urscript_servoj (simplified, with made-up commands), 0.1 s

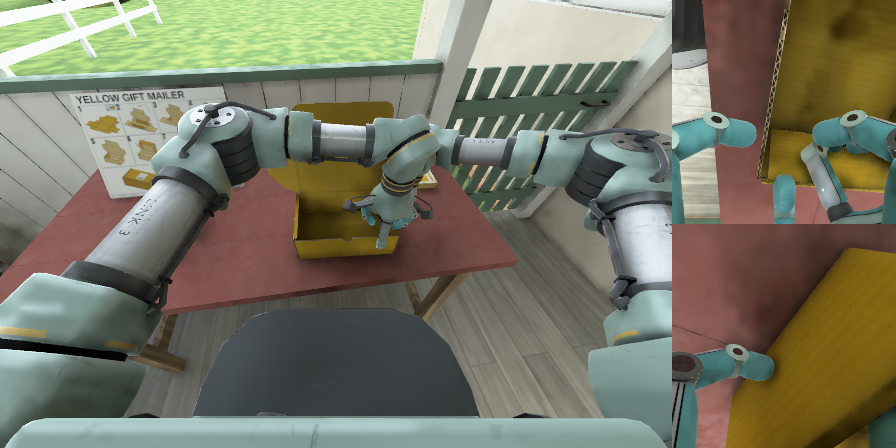R joints 95 33 -107 91 -101 78 113, 535 -134 24, 0 21 -98, -16 97 20, 13, tips 0 -17 132, 11 7 130, -11 7 130. L joints 96 -4 -95 86 -121 104 102, 450 -111 84, 7 1 -100, 70 71 6, 47, tips 0 32 133, 28 -16 133, -27 -15 129. Torso joints 258. Base. Head 0 49. Camera 99 2 512, 66 0 -75, 0 -100 0
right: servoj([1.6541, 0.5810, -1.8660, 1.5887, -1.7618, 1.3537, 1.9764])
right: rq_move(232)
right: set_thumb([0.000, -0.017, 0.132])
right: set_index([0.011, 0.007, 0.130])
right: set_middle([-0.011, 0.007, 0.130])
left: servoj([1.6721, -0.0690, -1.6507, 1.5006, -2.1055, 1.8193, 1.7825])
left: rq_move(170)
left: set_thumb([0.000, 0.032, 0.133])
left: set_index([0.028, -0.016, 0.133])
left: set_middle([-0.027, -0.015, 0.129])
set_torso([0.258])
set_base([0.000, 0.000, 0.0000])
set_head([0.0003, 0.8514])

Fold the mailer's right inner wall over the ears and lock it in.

right: servoj([1.6531, 0.5803, -1.8650, 1.5845, -1.7581, 1.3544, 1.9704])
right: rq_move(255)
right: set_thumb([0.000, -0.015, 0.130])
right: set_index([0.008, 0.002, 0.127])
left: servoj([1.6530, -0.0705, -1.6708, 1.4984, -2.1125, 1.8157, 1.7840])
left: rq_move(167)
left: set_middle([-0.029, -0.017, 0.134])
set_base([0.000, 0.000, 0.0001])
set_head([-0.0002, 0.8493])
